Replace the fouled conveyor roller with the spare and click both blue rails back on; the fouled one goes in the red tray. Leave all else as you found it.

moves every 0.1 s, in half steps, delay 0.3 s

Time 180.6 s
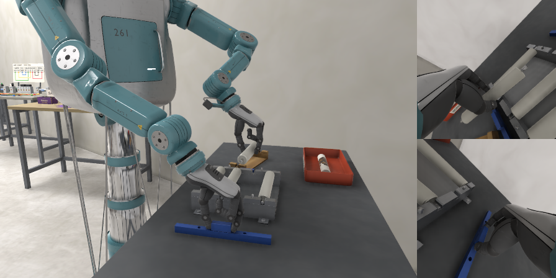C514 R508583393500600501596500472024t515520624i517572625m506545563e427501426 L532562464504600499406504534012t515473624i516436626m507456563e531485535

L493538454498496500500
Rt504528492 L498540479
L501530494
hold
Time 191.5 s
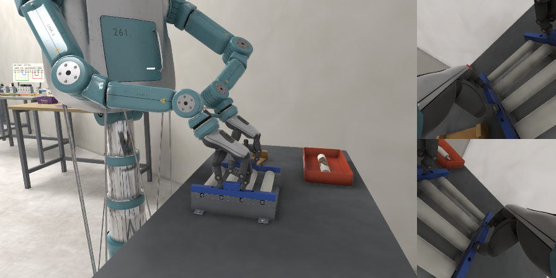C514 R516571419500600499596499473025t516518624i514571625m506545563e422509434 L529571468500600498404501528024t515481624i515427625m507456563e528490537

Rt502528493i505473491 L500496500
hold
hold
R500500500500500500500
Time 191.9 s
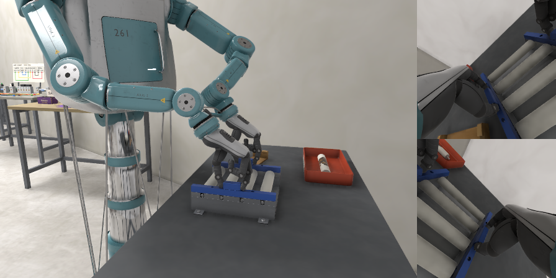C514 R515570420500600499596500473024t516519624i514572625m506545563e421510434 L529570468500600498404500528024t516481624i515427625m507456563e529489537

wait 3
Rt501524494i502476493 Lt500486498i501513498
Rt500510498i500490498 Lt500494499i500505499
Rt500499500i501500500 Lt500501500i500499500
Ri501501500 Lt500501500
Rt501498500i501501500 Lt500502500i500498500
Rt500498500i500502500 L500500502t500502500i500498500
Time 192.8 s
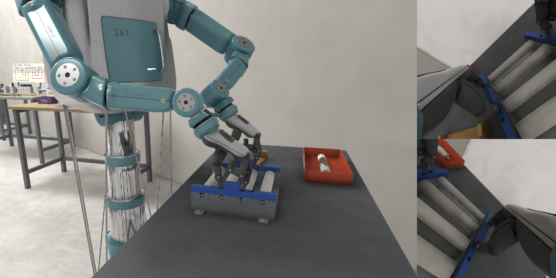C514 R515570419500600498596500473025t516519624i515572625m506545563e421510434 L529570468500600498404500528025t515481624i515427625m507456563e529489537

Rt500496500i500504500m500500501 Lt500504500i500496500m500500501
Rt500492500i500510500m500499505 Lt500507500i500493500m500501505
Rt499494500i499508500m500500506 Lt500505500i500493500m500500506
Rm500500506 Lm500500506
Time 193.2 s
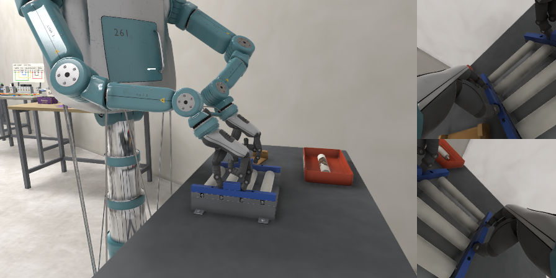C514 R515570419500600498596500473030t516515624i516576626m506545563e421510434 L529570468500600498404500528030t515485624i515424625m507456563e529489537

Rt499499500m500500506 Lm500500506
Rm500499505
R500498500t500501500 L500498500m500500503
R500480500m500500502 L500482500
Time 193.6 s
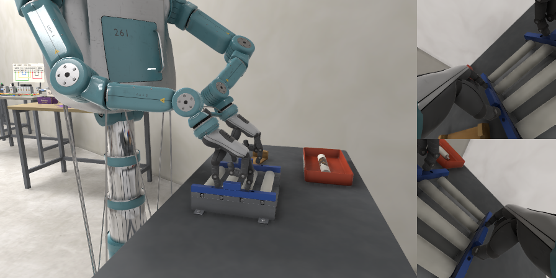C514 R515570419500600498596500473039t515510624i515583626m506544570e421510434 L529570468500600498404500528038t515489624i515417625m507456571e529489537

R498456498 L500460500
R495430493 L501434506m500500501
R493414486 L501414515e528458522
R482420468 L500420539
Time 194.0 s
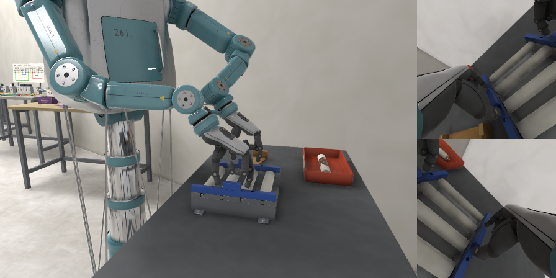C514 R515566419500600498596499473039t515510624i515583626m506544574e420510433 L529566468500600498404500528038t515490624i515417625m507456574e530487538

R468440445e473488452 L502440562
R466464444e471486453 L502464564
R476478458e478488467 L501480547
R488492479 L499492524
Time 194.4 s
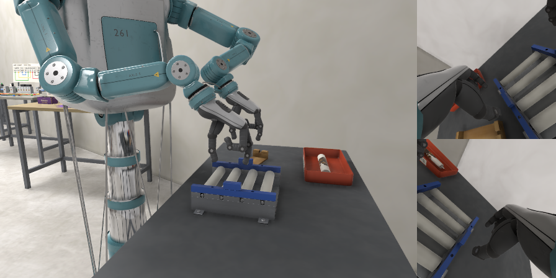C514 R511550413500600498596499473039t515510624i515583626m506544574e416508426 L529550476500600498404500528038t515490624i515417625m507456574e536479547

R496498491 L500498510
hold
hold
hold
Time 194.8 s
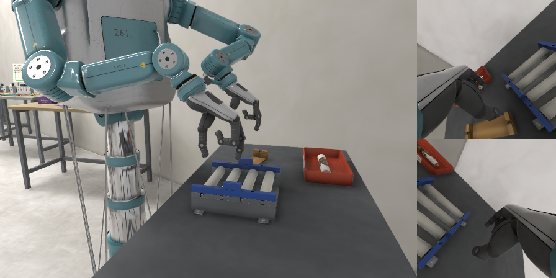C514 R508547407500600498596500473039t515510624i515583626m506544574e413507421 L530547482500600498404500528038t515490624i515417625m507456574e537477553

hold
hold
hold
hold
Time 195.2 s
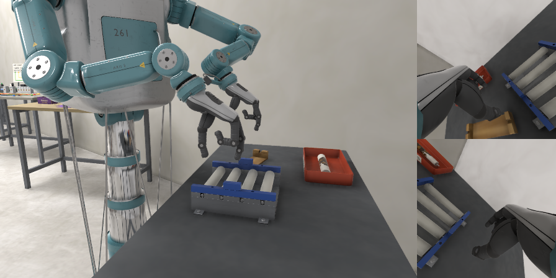C514 R508547407500600498596500473039t515510624i515583626m506544574e413507421 L530547482500600498404500528038t515490624i515417625m507456574e537477553

hold
hold
hold
hold
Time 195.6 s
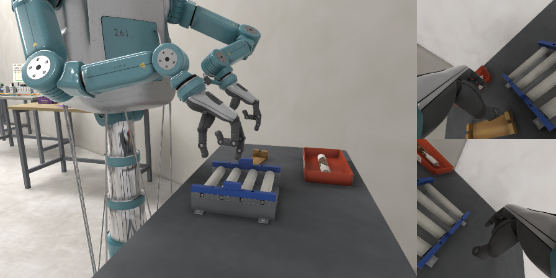C514 R508547407500600498596500473039t515510624i515583626m506544574e413507421 L530547482500600498404500528038t515490624i515417625m507456574e537477553

done
